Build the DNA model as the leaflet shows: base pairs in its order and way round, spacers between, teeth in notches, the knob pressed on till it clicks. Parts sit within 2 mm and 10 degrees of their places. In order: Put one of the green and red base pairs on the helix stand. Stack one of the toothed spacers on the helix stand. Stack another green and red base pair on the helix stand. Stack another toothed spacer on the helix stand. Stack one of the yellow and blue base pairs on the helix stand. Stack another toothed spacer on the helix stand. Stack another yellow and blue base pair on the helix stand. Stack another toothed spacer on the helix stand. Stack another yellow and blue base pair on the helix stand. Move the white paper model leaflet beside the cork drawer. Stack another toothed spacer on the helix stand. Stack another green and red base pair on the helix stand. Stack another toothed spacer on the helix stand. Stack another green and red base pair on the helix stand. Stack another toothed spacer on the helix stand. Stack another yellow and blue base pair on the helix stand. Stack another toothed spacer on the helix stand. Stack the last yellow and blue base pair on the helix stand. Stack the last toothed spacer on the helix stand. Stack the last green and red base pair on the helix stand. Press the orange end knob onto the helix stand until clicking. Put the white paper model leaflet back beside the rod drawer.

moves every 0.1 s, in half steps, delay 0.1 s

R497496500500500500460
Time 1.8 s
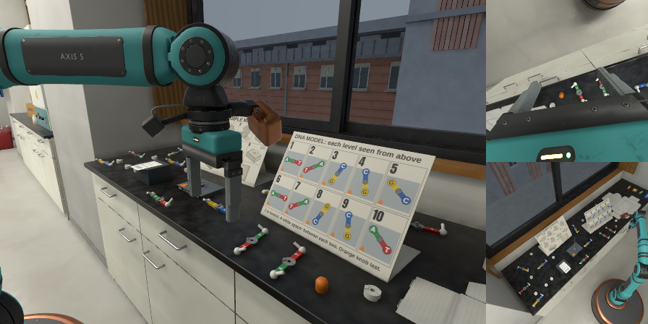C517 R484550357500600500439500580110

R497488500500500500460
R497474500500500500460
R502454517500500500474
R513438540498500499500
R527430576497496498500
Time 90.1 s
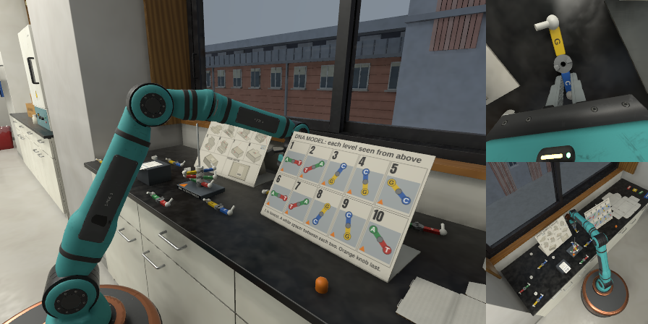C517 R538605511484598493462500593015

hold
R498496498502502500494
hold
hold
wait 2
R498482500
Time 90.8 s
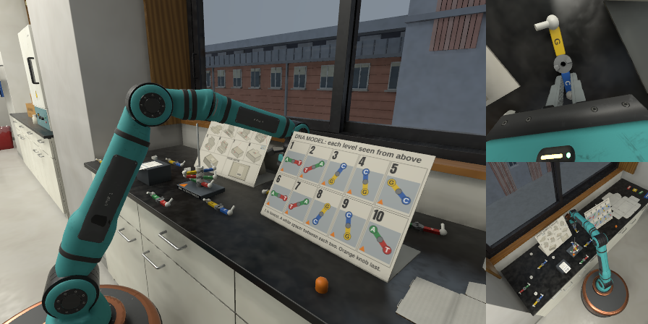C517 R538605511484599494463500593015

R495462497
R484428489
R467400476500498500500
R448376465500490500500
R433366458498480500500
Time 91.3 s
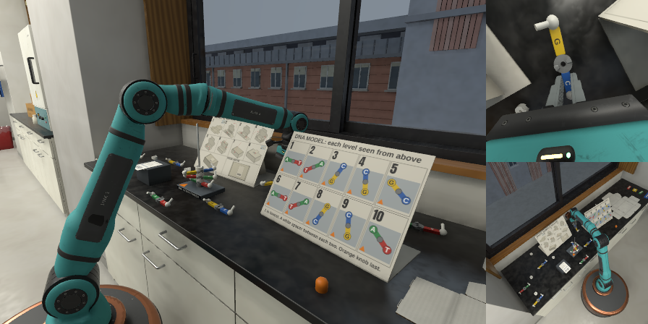C517 R535593508484599494462500593015

R420366459498466500500
R407372466498456500500
R394380476500448500500
R384388486500444502500
R376396497500444502500
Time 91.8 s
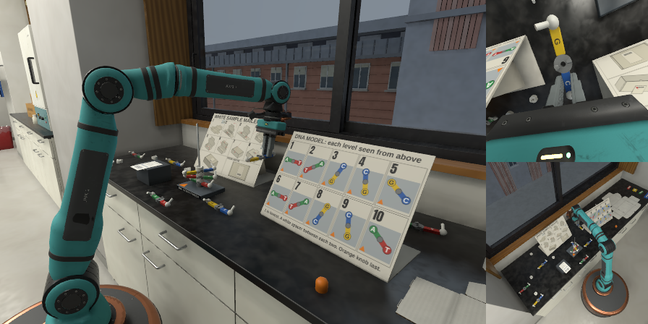C517 R517565501487599489437500578015

R371404505500446502500
R367410510499450502500
R363414515499456502500
R362418524499470502500
R363422535
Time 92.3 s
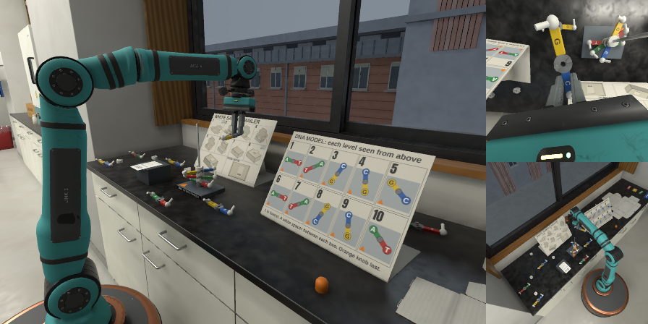C517 R485543503492598484411501546015

R367434550
R377448561
R398466564
R418480558
R445494541
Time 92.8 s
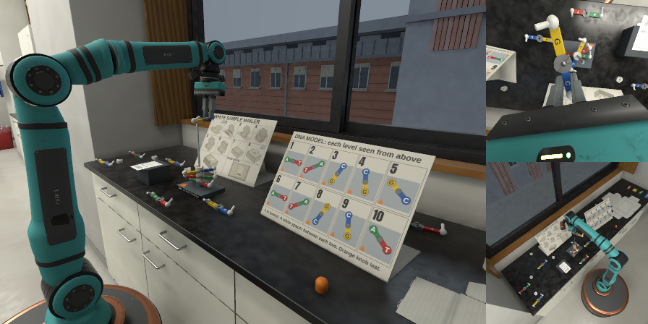C517 R462533514493598484411501545015

R466504526
hold
R495502504
hold
hold
R498498499
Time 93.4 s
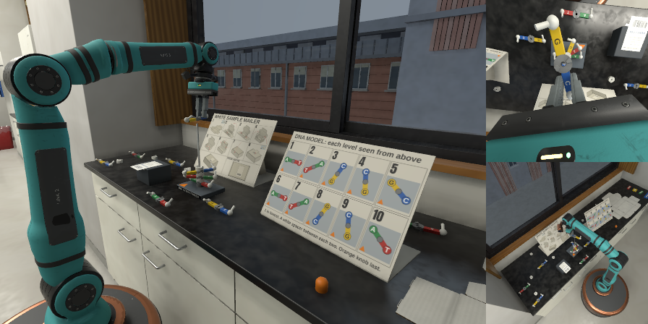C517 R456533518492598484411500545015

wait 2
R499506497
R499514497
R499522497
R499526497
R499540497
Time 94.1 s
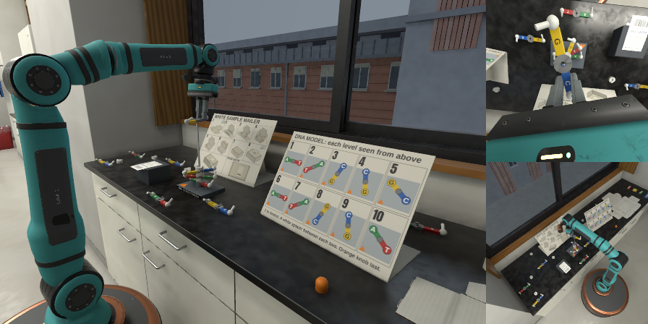C517 R456535518492598484411500545015

R501558498
R498582499
R498602499
R498614499
R499616497
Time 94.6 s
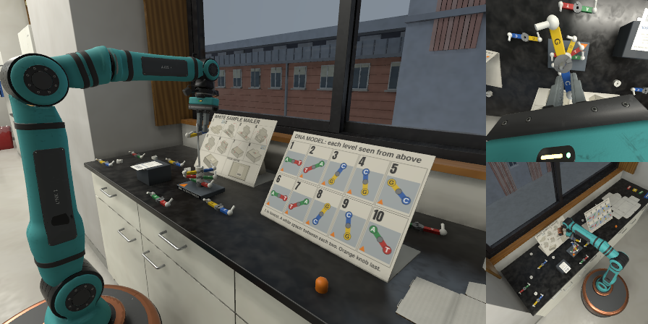C517 R456550518492598484411500545015

R499610497
R498600499
R498582499
R498562499
R499540497
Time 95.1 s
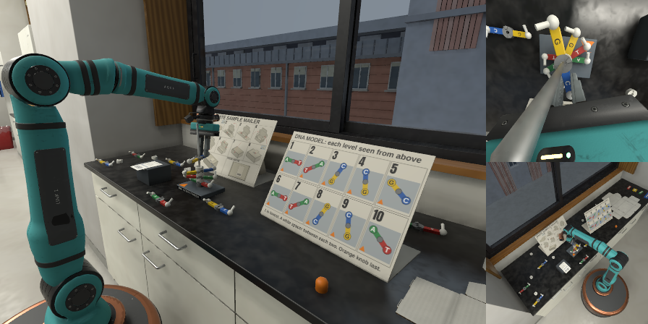C517 R456574518492598484411500545015

R500522500
R498510499
hold
hold
R499498497501502498517
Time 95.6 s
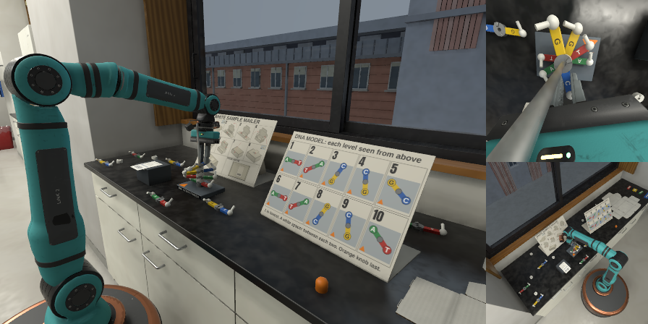C517 R456580518492598484411500545015

hold
R499496497
R500492500
R500482500
R498466499
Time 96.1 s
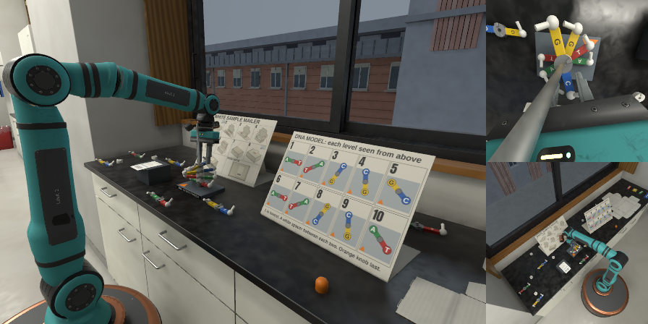C517 R456580518493599484411501546032

R498434499
R500408500
R509398517
R520408537
R530434563
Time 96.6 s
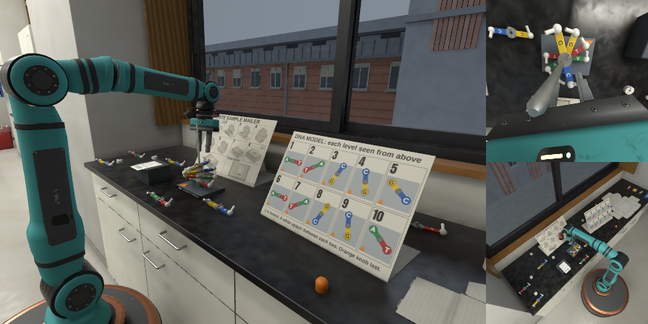C517 R457563520493599485411501546032

R535460580499500502500
R516486596
R489504608
R451518617
R425526620499504502500
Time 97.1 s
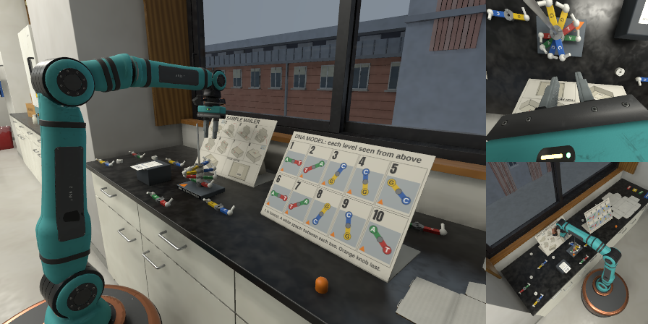C517 R461557537492598484411500546032

R407532619496508502500
R400536618495510504500
R395538613495512504500
R393538609496512505522
R389538606496514505500
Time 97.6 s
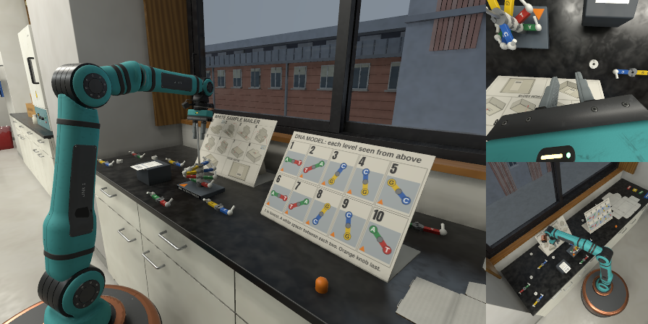C517 R443564563490598482413501550032

R388538604494512504500
R385538604494512504500
R384538603495512505500
R383540601497514505500
R385540601496514507500
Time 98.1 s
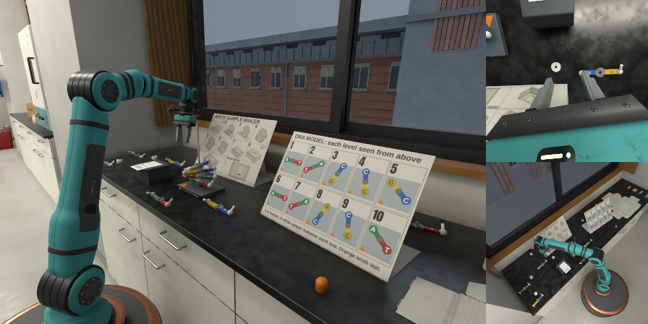C517 R416574589485596477419501559054

R386542601495514507500
R385540601495512507500
R384542600496512506500
R384542598496512506500
R389544597496512506500
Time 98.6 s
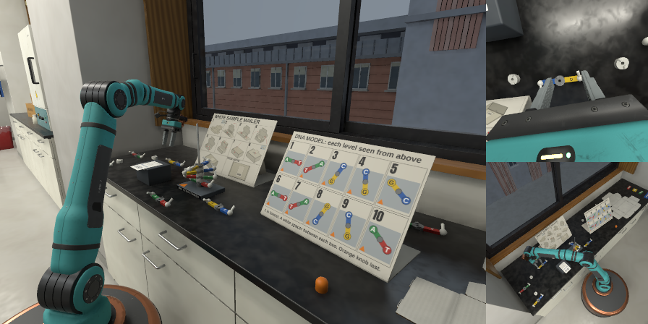C517 R393582609480595475424501565054

R394544593496512506500
R408542579
R425538563
R450530542
R473524523500502502500
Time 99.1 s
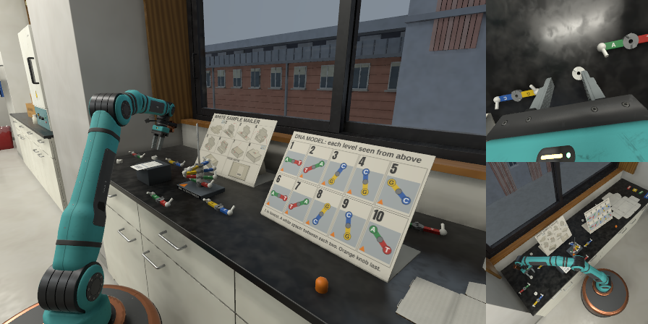C517 R371592628476593474429501570054

R489512509
hold
R498500498
hold
hold
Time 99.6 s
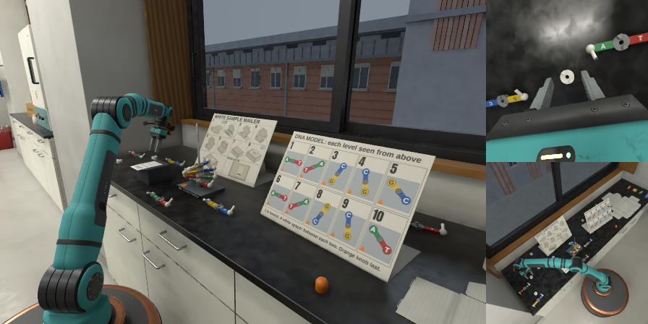C517 R368596632475593474429500571054

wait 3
R501496496
hold
R503496495
hold
hold
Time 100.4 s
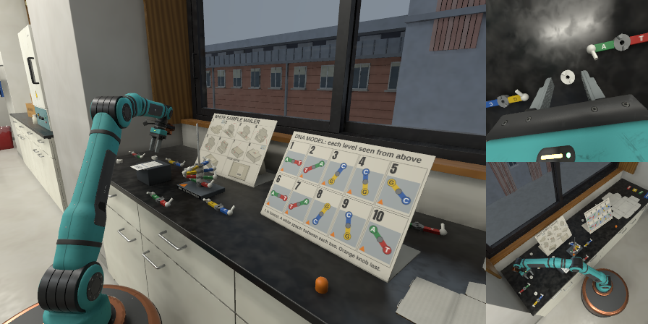C517 R368596632475593474429500571054

hold
R500504498502506500500
R500512498502512500500
R502520498502522500500
R502524498500526500500
R502528498500524500500
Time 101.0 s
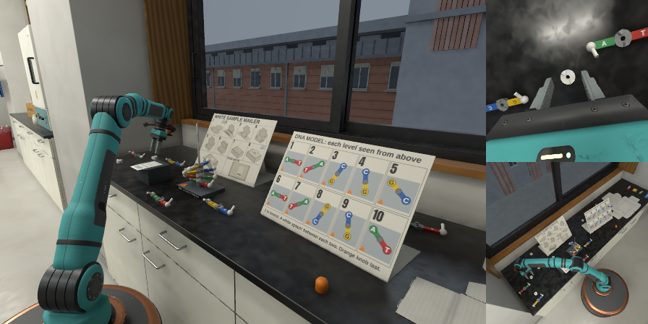C517 R368598632473593476434500575054

R501530498500518500500
R501524498
R501516497500504500469
hold
hold
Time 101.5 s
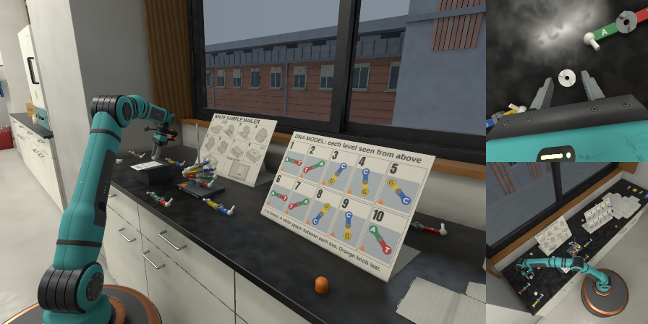C517 R369604632470593480444500583050

hold
hold
R499496498502500499493
R499496498502500499504
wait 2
R501480496
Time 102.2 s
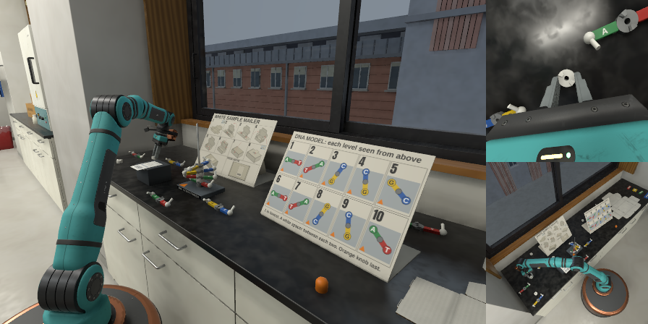C517 R369605632471593480444500583029

R505462490
R521434468
R539416440
R561406412500502500500
R571406393500506500500
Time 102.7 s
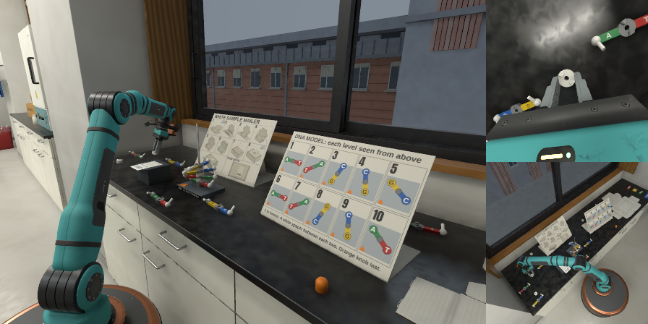C517 R373594626470594480444500583029

R578412384498516501500
R582416381498526501500
R584422381500534500500
R584424381499538498500
R583428379499540498500
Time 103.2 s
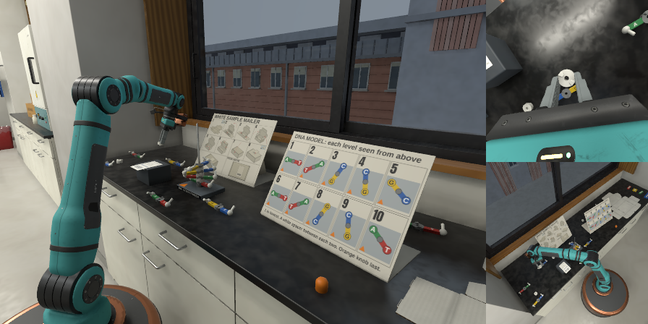C517 R390576601467593486458499591029

R583428379499542498500
R583430377499542498500
R584430377499542498500
R585432377499542499500
R586432377500542500500
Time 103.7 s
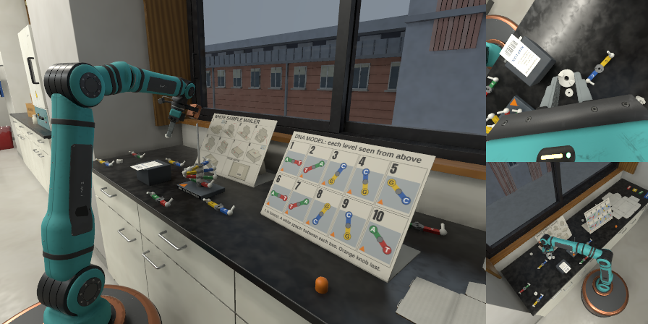C517 R409561575464593497489500599029

R585432376500542500500
R587432375498542499500
R586434375498542499500
R588436377498542499500
R587436375498542499500
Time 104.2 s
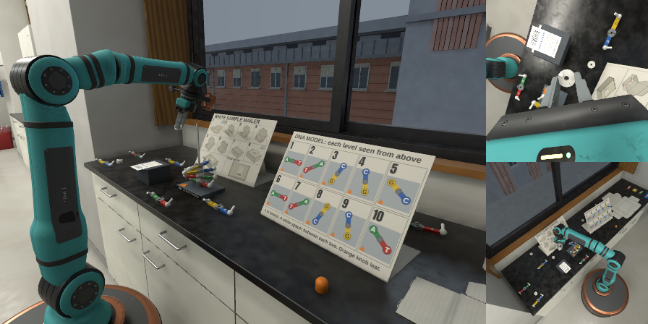C517 R428546548464593508522500598029

R587438375498542499500
R585442376499538497500
R581448382499530498500
R571460397498520498500
R559472417498512500500
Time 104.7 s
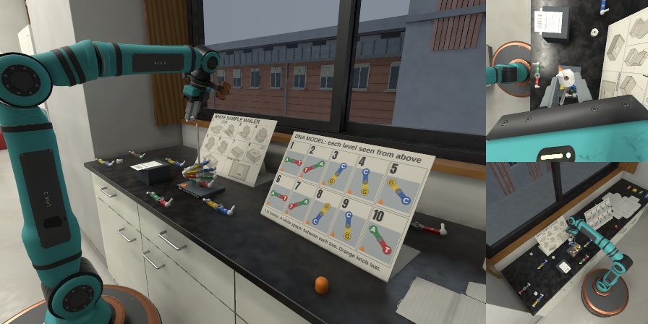C517 R446534521468593518549499587029

R542490444
R525502466
hold
R502504496
hold
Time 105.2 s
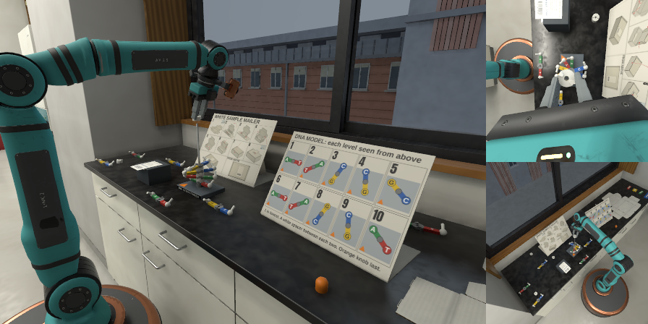C517 R454533511469593519552500586029

hold
hold
R498498498
hold
hold
R496498500
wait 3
R500506500
R500516500
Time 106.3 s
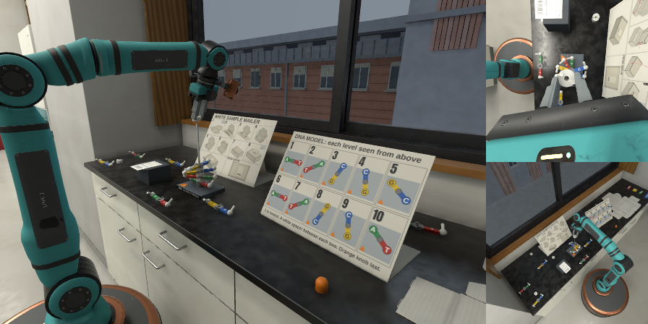C517 R453533511469593519552500586029

R500526500
R500536500
R500556500
R500580500
R498606500
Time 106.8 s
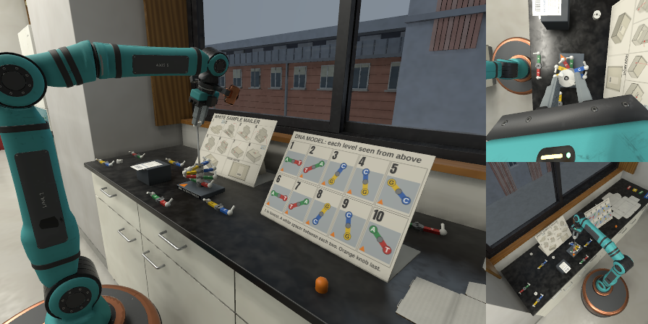C517 R454541512469593518552500586029

R498620500
R500626500
R500620500
R498600500
R498576500
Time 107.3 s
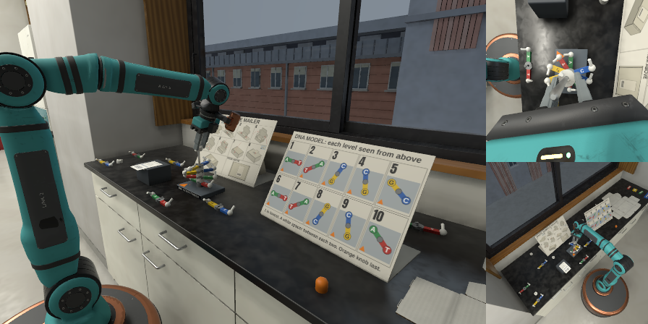C517 R454565512469593519552500586029

R500550500
R500530500
R500514500
hold
hold
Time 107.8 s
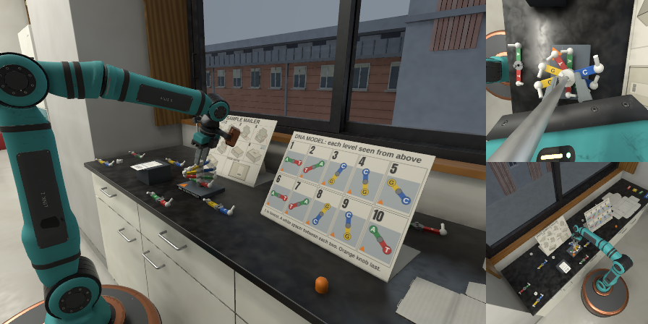C517 R454577512469593519552500586029

R498500500500500498517
R498498500
hold
R498492498
R500484498
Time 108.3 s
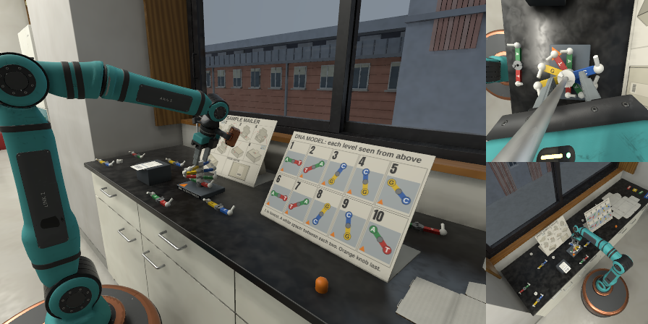C517 R454577512470593519552500586046

R500470498
R502450498
R507438493
R530442479
R556458461
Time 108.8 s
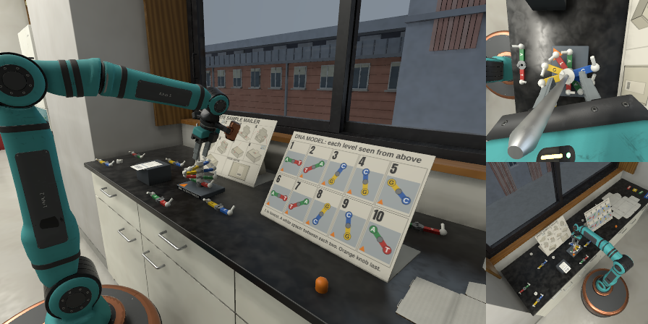C517 R455569511470593519552500586046

R580482442
R587506426500500502492
R581532407
R566558391498502498500
R548578384495514492500
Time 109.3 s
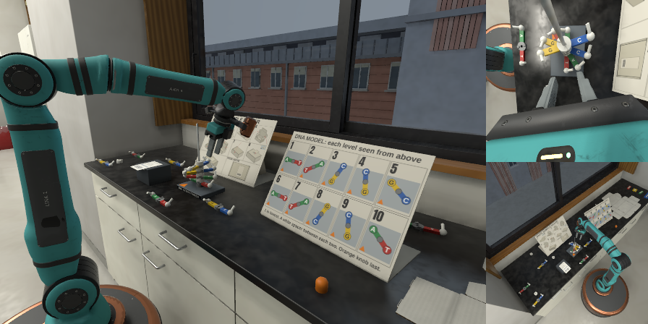C517 R470567499469593519552500586038

R532588382489526485500
R523592385482540478500
R517590391478546474500
R514580407481536479500
R511566425
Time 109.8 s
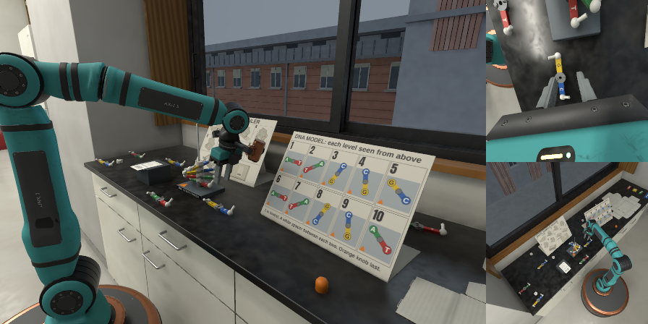C517 R478585474482597516568500573038

R508548451
R504534470
hold
R497506495
hold
